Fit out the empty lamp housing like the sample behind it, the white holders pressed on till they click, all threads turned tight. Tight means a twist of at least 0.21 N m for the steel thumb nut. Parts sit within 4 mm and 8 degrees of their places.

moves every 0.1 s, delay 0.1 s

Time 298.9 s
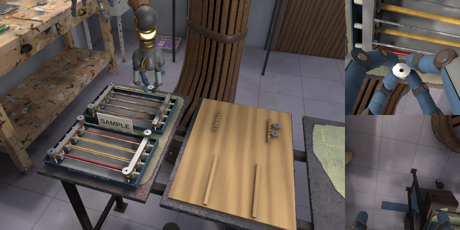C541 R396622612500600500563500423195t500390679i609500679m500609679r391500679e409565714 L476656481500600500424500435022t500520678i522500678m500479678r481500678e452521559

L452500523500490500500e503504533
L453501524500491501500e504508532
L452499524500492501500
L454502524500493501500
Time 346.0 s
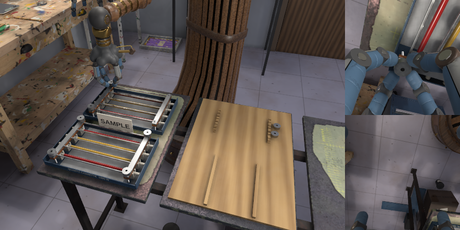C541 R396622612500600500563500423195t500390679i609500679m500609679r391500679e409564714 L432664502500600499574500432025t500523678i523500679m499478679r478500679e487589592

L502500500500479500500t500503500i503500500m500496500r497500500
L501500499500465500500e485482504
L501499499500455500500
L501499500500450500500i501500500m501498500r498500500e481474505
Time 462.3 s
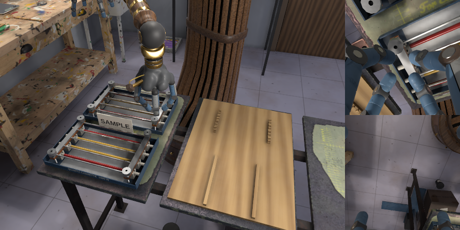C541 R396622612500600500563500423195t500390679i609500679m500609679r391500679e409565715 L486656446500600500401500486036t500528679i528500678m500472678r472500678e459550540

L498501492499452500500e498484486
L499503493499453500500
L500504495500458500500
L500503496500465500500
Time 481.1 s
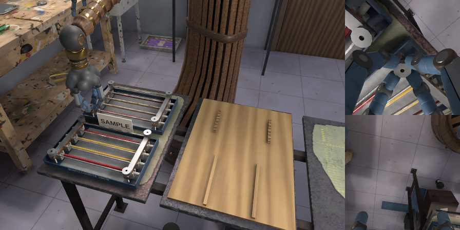C541 R396623612500600500563500423195t500390679i609500679m500609679r391500679e409564715 L419665460500600500407500536020t500519678i520499678m499479678r480501678e464565550

L502497499500537500500
L502497499500534500500i470505479m505531479r533493477e503504496
L502497499500531500500
L502497499500529500500
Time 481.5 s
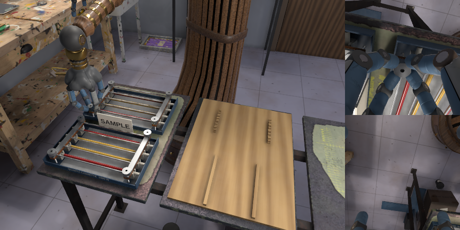C541 R396622612500600500563500423195t500390679i609500679m500609679r391500679e409565715 L420665460500600500439500579020t500519678i520499678m499480678r480501678e466568550

L502497499500529500500
L502497499500528501500
L502497499500528501500e502503497
L502497499500528500500
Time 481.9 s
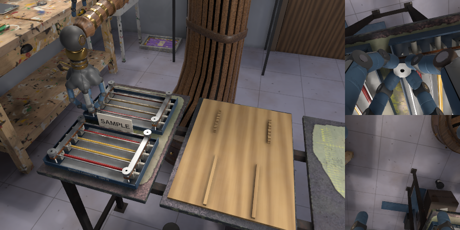C541 R396622612500600500563500423195t500390679i609500679m500609679r391500679e409565715 L420665460500600500477500597020t500519678i520499678m498480678r480501678e467571550

L502497499500528500500
L502497499500528500500t499479487i470507479m507531480r532493478
L502497499500529501500
L502497499500528501500e502503496
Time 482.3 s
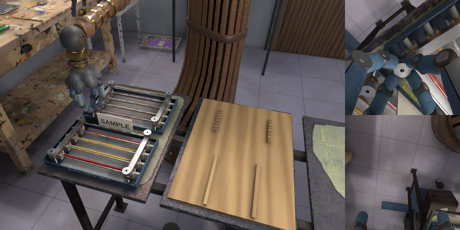C541 R396622612500600500563500423195t500390679i609500679m500609679r391500679e409565714 L420665460500600500524500597019t500519678i520498678m498480678r481501678e469574550

L501497499500519500500
L501497499
Lt499479487i469509479m509530480r531492479
hold
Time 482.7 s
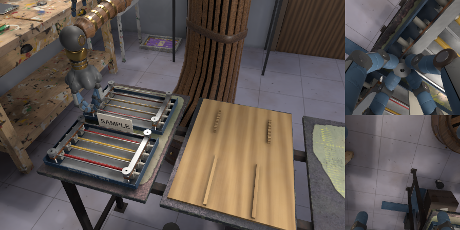C541 R396622612500600500563500423195t500390679i609500679m500609679r391500679e409565714 L420665460501600501539499592019t500519678i520498678m498480678r481501678e469574550

L501497499499502501500
L501497499499510501500
L501497499500520500500
L501497499500526500500
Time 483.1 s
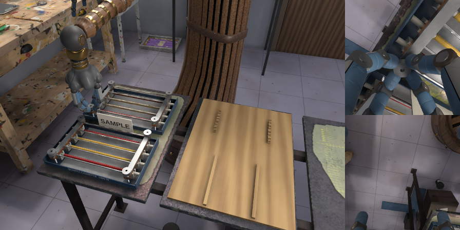C541 R396622612500600500563500423195t500390679i609500679m500609679r391500679e409565714 L420665460500600500548500588019t500519678i520498678m498480678r481501678e470575550

L501497499500527500500
L502497499500527501500e502503496
L502497499500527501500t499479487i469510479m510530480r531491479
L501497499500519500500
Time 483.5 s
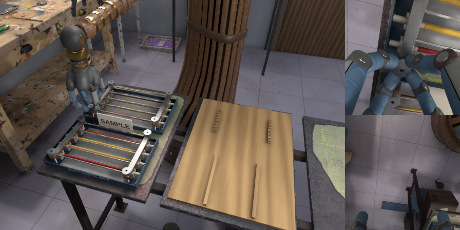C541 R396622612500600500563500423195t500390679i609500679m500609679r391500679e409565714 L420665460500600500577500563019t500519678i520498678m498480678r481501678e472578549

hold
hold
L501497499500511501500
L501497499500521501500
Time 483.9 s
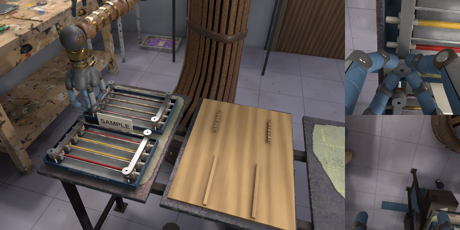C541 R396622612500600500563500423195t500390679i609500679m500609679r391500679e409565714 L420665460500600500587500550019t500519678i520499678m499480678r481501678e473579549

L502497499500525500500t499479486i469511478m511529480
L501497499500526500500
L501497499500526501500e502502496
L501497499500524501500t499479486i469513478r530488479
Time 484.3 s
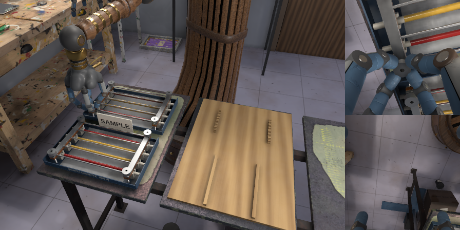C541 R396622612500600500563500423195t500390679i609500679m500609679r391500679e409565714 L420665460500600500599500516020t500520678i519496677m497480677r481504678e474581548

L501497499499516500500t499478486i469515478m514530480r530486479
Lt499478486i469518478m516529480r529484480
Lt499478486i468520477r528483480
Lt499478487m516529480r527482481
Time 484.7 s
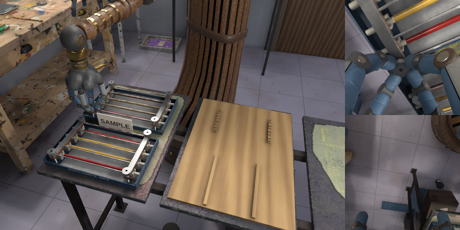C541 R396622612500600500563500423195t500390679i609500679m500609679r391500679e409565714 L420665460501600500600499504019t500519677i521495678m497481677r483504677e475582548

L501497501500503501500t499483490i472513482m508524485r523490485
L501497501500506501500t500494497i491504496m504508496r507496496
L501497501500508500500t500501500i501500500m500499500r499500500
L501497501500509500500t500501500m501499500r499499500
L501497501500509500500t500502500i502502500m502498500r499498500
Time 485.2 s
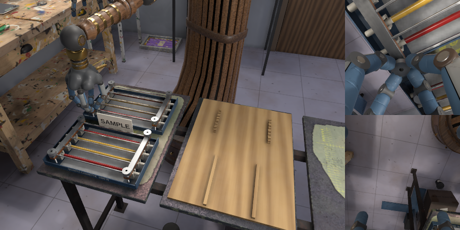C541 R396622612500600500563500423195t500390679i609500679m500609679r391500679e409565715 L420665460500600500600500498021t500521678i521493678m495480678r482506677e475583548

L502495500t500502499i502502499m502498499r499498499
L502492500t500503499i504501499m501496499r497498499
L502485500
L502481501i503502501m501497501r495499501
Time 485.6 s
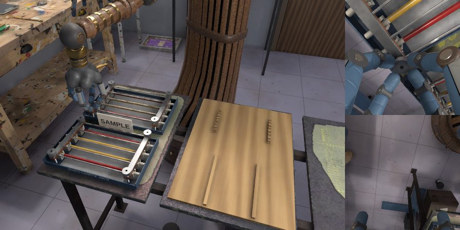C541 R396622612500600500563500423195t500390679i609500679m500609679r391500679e409565715 L420662460500600500600500490027t500524677i524494677m496477677r479504677e475583548

L502483502500496500500t500502501i502503501m502498501r496497501e494492503
L503489504500490500500t500502501i501504501m503498501r496497501e494492504
L503495505500480500500t500502501i501503501e495493504
L504499506500471500500i501502501r498499501e494493506
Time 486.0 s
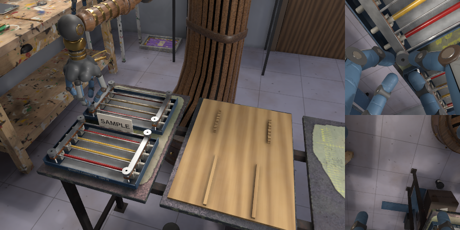C541 R396622612500600500563500423195t500390679i609500679m500609679r391500679e409564714 L420656461500600500600500497033t500526678i527497678m498474678r474502678e474581551

L504499508500461500500m501499501
L505499511500454500500i500501500
L505499514500450500500r500499500e493489515
L506499515500449500500e492488516
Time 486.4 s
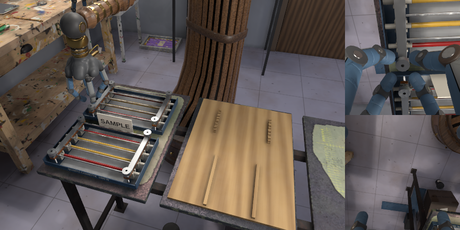C541 R396622612500600500563500423195t500390679i609500679m500609679r391500679e409565714 L421656464500600500586500551035t500527678i528499679m500472679r472501679e472578556

L506498518500450500500e493489518
L508499520501450500500e494489521
L509499522500449500500e494488523
L509500523500449499500e496488524
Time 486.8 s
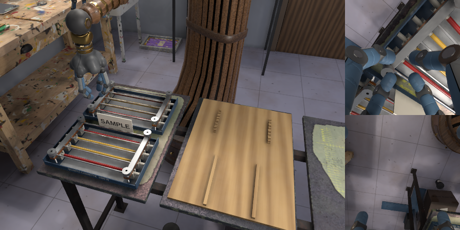C541 R396622612500600500563500423195t500390679i609500679m500609679r391500679e409565714 L423656472499600500526500597036t500527678i528500679m500472679r472500679e469573566

L509499524500450499500e496487523
L509499524500450500500e496485523
L509499524500449500500
L509499524500449500500
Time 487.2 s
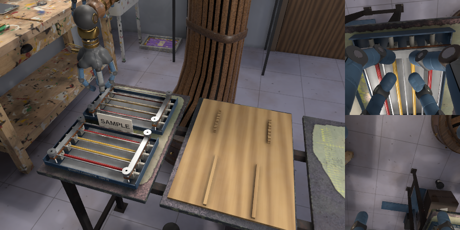C541 R396622612500600500563500423195t500390679i609500679m500609679r391500679e409565714 L427656483500600500451500587036t500527678i528500679m500472679r472500679e467568578

L508499523501450500500
L507499521501450500500e495481516
L507499518500451499500e495480514
L506499515500452499500e496482511
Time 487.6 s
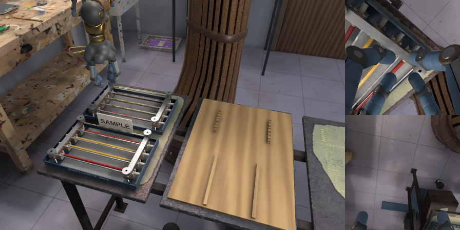C541 R396622612500600500563500423195t500390679i609500679m500609679r391500679e409565714 L430656493499600500404499529036t500527678i528500679m500472679r472500679e466560588

L505501513500452500500e496484508
L506502512500452500500e496485506
L505503510500457500500e497488505
L503503507500465500500e497490502
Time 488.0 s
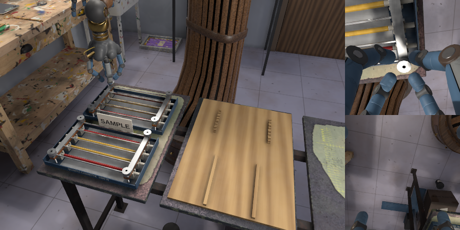C541 R396622612500600500563500423195t500390679i609500679m500609679r391500679e409564714 L432656499500600500410500457036t500527678i528500679m500472679r472500679e464553593

L503504505500475499500
L503503505500484499500
L503502503500492500500
hold
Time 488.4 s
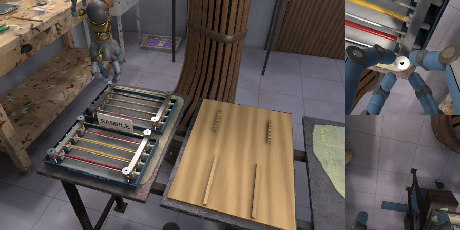C541 R396622612500600500563500423195t500390679i609500679m500609679r391500679e409565714 L433658502500600500434500425036t500527678i528500679m500472679r472500679e464550594

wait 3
L501500500
hold
L501500500
hold
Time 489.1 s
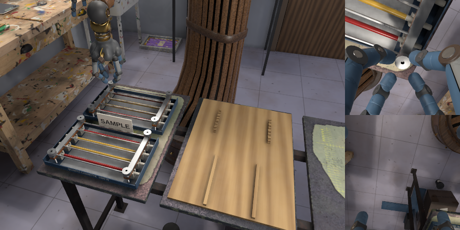C541 R396622612500600500563500423195t500390679i609500679m500609679r391500679e409565714 L433659502500600500436500424036t500527678i528500679m500472679r472500679e464550594

hold
L502502500500497500500i499500500
L502504500500493500500
L501508500500492500500
L501511500500492500500
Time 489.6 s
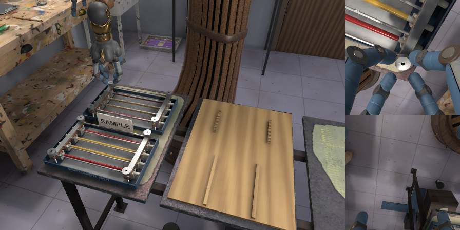C541 R396622612500600500563500423195t500390679i609500679m500609679r391500679e409565714 L433660502500600500439500420036t500527678i528500679m500472679r472500679e464550594

L501510500500492501500
L501506500500493501500t500498500i497500500m500503500r503500500
L501503500500496500500t500496500i495500500m500505500r505500500
Lt500496500i495500500m500505500r505500500
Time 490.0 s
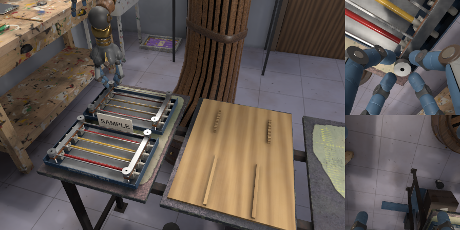C541 R396622612500600500563500423195t500390679i609500679m500609679r391500679e409564714 L433664502500600500449500414035t500527678i527500679m500473679r473500679e464551592

L502500500t500496501i495500500m500506500r505500500
Lt500496501i495500500m500506500r505500500
Lt500495500i495500500m500506500r502500500
Lt500498499i498500499m500502499r502500499
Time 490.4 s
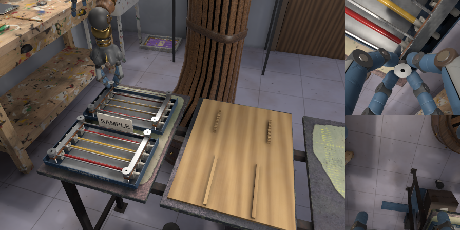C541 R396622612500600500563500423195t500390679i609500679m500609679r391500679e409564714 L433665502500600500450500413024t500522679i521500679m500478680r478500679e464552592

Lt500491494i486500492m500515491r515500492
Lt500483489i475500484m500526483r526500484
Lt500483490m500526484
L501499499500501500500m500525485
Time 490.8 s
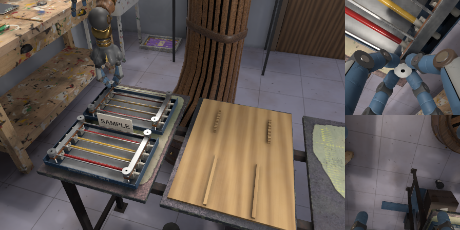C541 R396622612500600500563500423195t500390679i609500679m500609679r391500679e409565714 L433665502500600500450500413020t500520678i519500678m500480679r479500678e464552592

L501499499500502500500
L501498500500502501500
L501498500500504501500t500482489i474500483m500528482r528499483
L501499500500513500500t500483491i475500485m500526484r526499485
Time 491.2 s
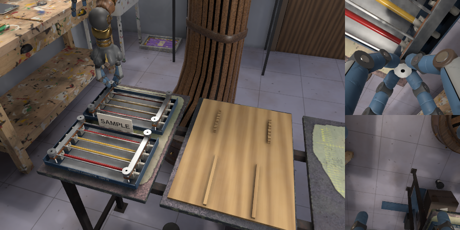C541 R396622612500600500563500423195t500390679i609500679m500609679r391500679e409565714 L433665502500600500448500415020t500520678i519500678m500480679r480500678e464552592

L501499499500524500500t500484491i477500486m500525485r524499486
L501498499500537500500t500483491i475500485m500526484r526499485e505511501
L501499500500546500500t500481489i472500482m500530481r529499482
L501499500500550501500t500479487i469500479m501533478r532499479
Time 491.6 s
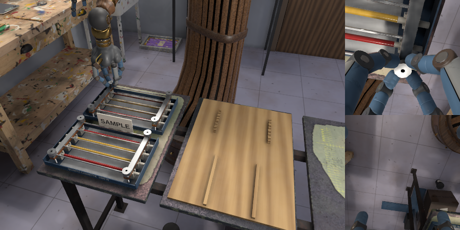C541 R396622612500600500563500423195t500390679i609500679m500609679r391500679e409564714 L433665502501600500416501445020t500519678i519500678m500480679r480500679e466555593

L502498500500550501500t500478486i468501478m501534477r534499477
L502498500500548500500e509517502
L502499500500546500500i468500478m500534477
L502498500500543500500
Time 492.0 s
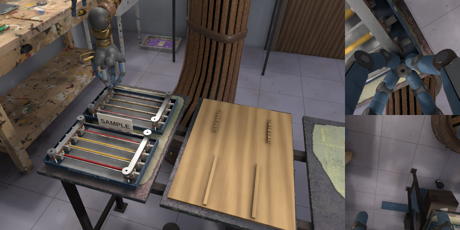C541 R396622612500600500563500423195t500390679i609500679m500609679r391500679e409565714 L432665502500600500403500524019t500519678i519500678m500481679r480500678e471565595

L502498500500540500500
L502498499500537500500
L502498499501533500500e506512497
L502498499501530500500
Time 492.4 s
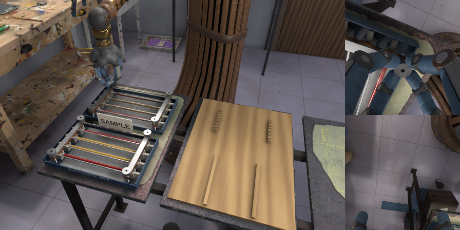C541 R396622612500600500563500423195t500390679i609500679m500609679r391500679e409564714 L432665502501600500427501568019t500519678i519500678m500481679r480500678e475571595

L502498499500528501500
L502498500500527501500
L502498499500527500500
L502498499500527500500e505509496
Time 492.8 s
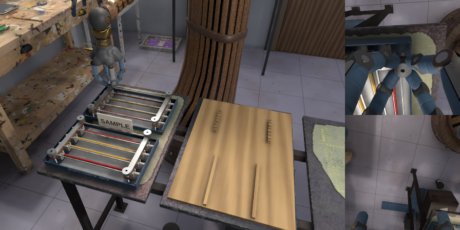C541 R396622612500600500563500423195t500390679i609500679m500609679r391500679e409565714 L432665502500600500467500594019t500519678i519500678m500481679r480500678e479579594

L502498499500527500500
L502498499500527500500
L502498499500527500500
L502498499500528500500
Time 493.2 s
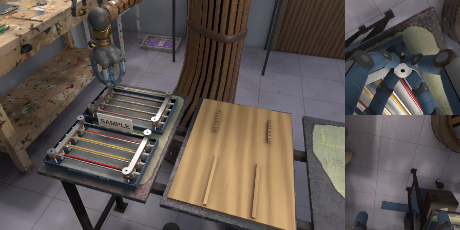C541 R396622612500600500563500423195t500390679i609500679m500609679r391500679e409565714 L432665502500600500503500600019t500519678i519500678m500481679r480500678e482582594

L502498499500526500500
L502498499500515500500
L502498499500505500500
hold
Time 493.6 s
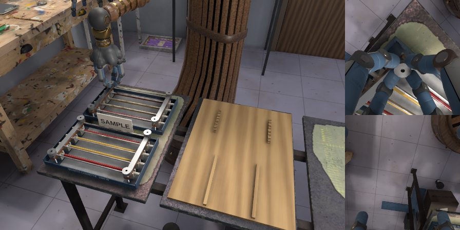C541 R396622612500600500563500423195t500390679i609500679m500609679r391500679e409565714 L432665502501600500533500594019t500519678i519500678m500481679r480500678e485587592

hold
L502498499500510501500e500501497
L502498499500521501500
L502498499500525500500
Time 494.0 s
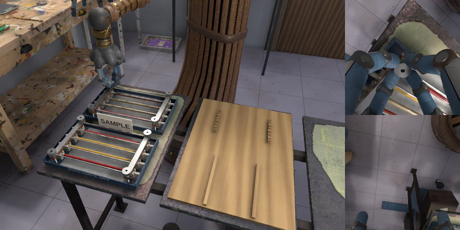C541 R396622612500600500563500423195t500390679i609500679m500609679r391500679e409565714 L432665502500600500543500590019t500519678i519500678m500481679r480500678e486588592

L502498499500526500500
L502498499500526500500
L502498499500524500500e505508493
L502498498500515500500
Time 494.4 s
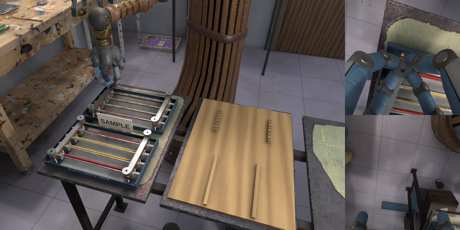C541 R396622612500600500563500423195t500390679i609500679m500609679r391500679e409565714 L432665502500600500577500564019t500519678i519499678m498481679r480502678e491594589

Li468502478m502534477r533496477
hold
hold
L502498498500504500500
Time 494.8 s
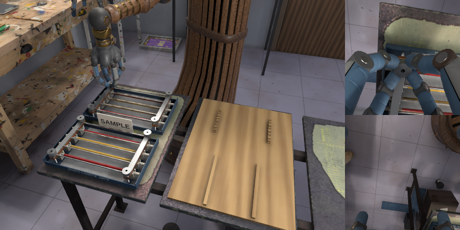C541 R396622612500600500563500423195t500390679i609500679m500609679r391500679e409565714 L432665502500600500580500560019t500519678i519499678m498481679r480502678e491594589

L502498498500509500500
L502498498500510500500i468503478m503534477r533495477
L502498498500509500500
L502498498500506501500
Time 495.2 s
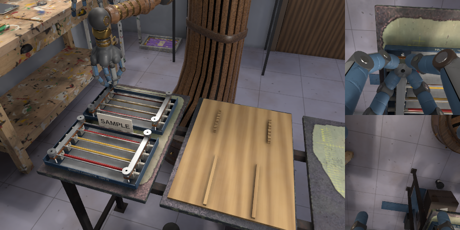C541 R396622612500600500563500423195t500390679i609500679m500609679r391500679e409565714 L432665502501600500586500550019t500519678i519499678m498481679r480502678e492596588

hold
Li468504478m504534477r533494477
hold
L502498498500501500500
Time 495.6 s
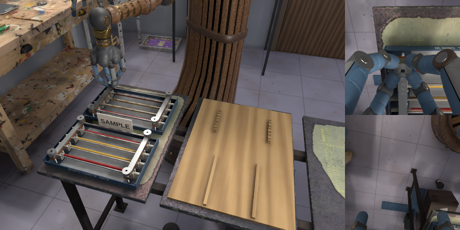C541 R396622612500600500563500423195t500390679i609500679m500609679r391500679e409565714 L432665502500600500588500547019t500519678i519499678m499481679r480501678e493597587

L502498498500507500500
L502498498500514500500
L502498498500517500500
L502498498500517500500e503504495
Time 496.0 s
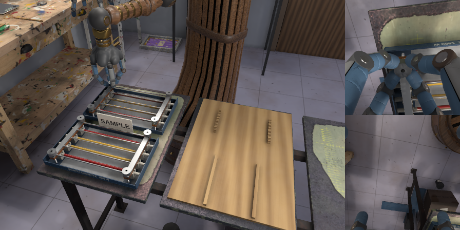C541 R396622612500600500563500423195t500390679i609500679m500609679r391500679e409565714 L432665502500600500595500531019t500519678i519499678m499481679r480501678e495599586

L502498498499517500500
L502498498499516500500i468505478m504534477r533494477
L502498498500510500500
hold
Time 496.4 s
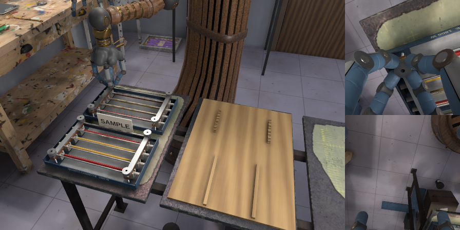C541 R396622612500600500563500423195t500390679i609500679m500609679r391500679e409565714 L433665502500600500599500511019t500519678i519499678m499480679r480501678e497601585

L502498498500501501500
hold
hold
L501498498500507500500
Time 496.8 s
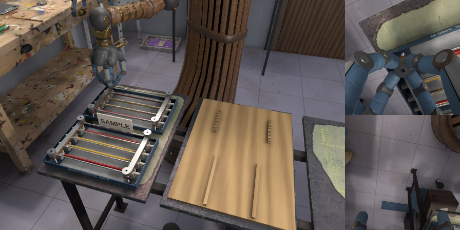C541 R396622612500600500563500423195t500390679i609500679m500609679r391500679e409565714 L433665502500600500600500510019t500519678i519499678m499480679r480501678e497601584

L501498498500514500500t499478486i468506478m505534477r533493477
L502498498500517500500
L502498498500517500500e502503495
L502498498500517500500
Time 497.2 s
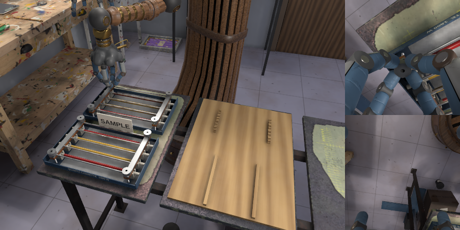C541 R396622612500600500563500423195t500390679i609500679m500609679r391500679e409565714 L433665502500600500600500490019t500519678i519499678m499480679r480501678e499603582

L501498498500515500500
L501498498500510501500
Lt499478486m506534476r533491477
hold
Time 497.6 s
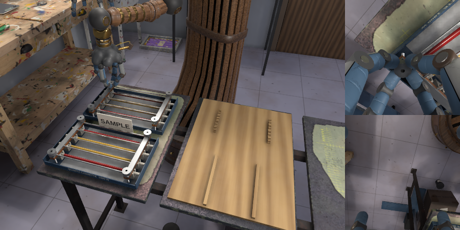C541 R396622612500600500563500423195t500390679i609500679m500609679r391500679e409565714 L433665502500600500596500473019t500519678i519499678m498480679r480501678e501605581

hold
L501498499499506500500
L501498499499512500500
L501498498500514500500
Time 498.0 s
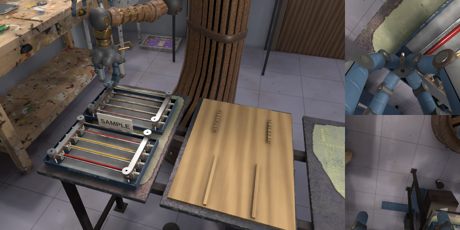C541 R396622612500600500563500423195t500390679i609500679m500609679r391500679e409565714 L433665502500600500595500468019t500519678i519499678m499480679r480501678e501605580

L501498498500515500500
L501498498500515500500t499478487i468508478m507534477r533491477
L501498498500514501500e500501496
L501498499500509501500
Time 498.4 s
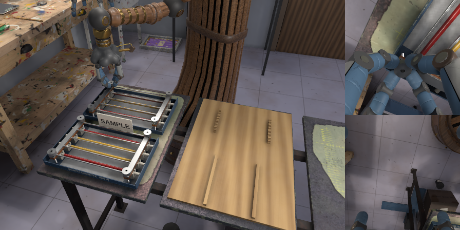C541 R396622612500600500563500423195t500390679i609500679m500609679r391500679e409565714 L433665502501600500586500449019t500519678i519499678m499480679r480501678e503607578

hold
hold
L501498499500506500500
L501498499500512500500
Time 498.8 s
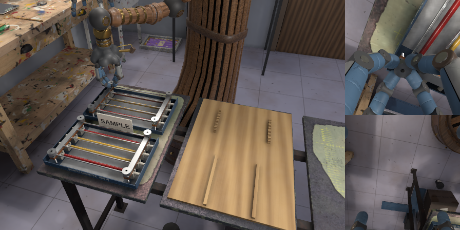C541 R396622612500600500563500423195t500390679i609500679m500609679r391500679e409565714 L433665502500600500582500443019t500519678i519499678m499480679r480501678e504608577

L501498498500514500500
L501498498500514501500t499478486i468509478m508534476r533489477
L501498499500515501500
L501498499500514500500
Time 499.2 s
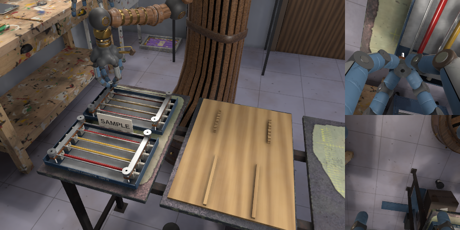C541 R396622612500600500563500423195t500390679i609500679m500609679r391500679e409565714 L433665502500600500571500430019t500519678i519499678m498480679r480501678e505609576

L501498499500509500500
hold
hold
L501498499500506501500
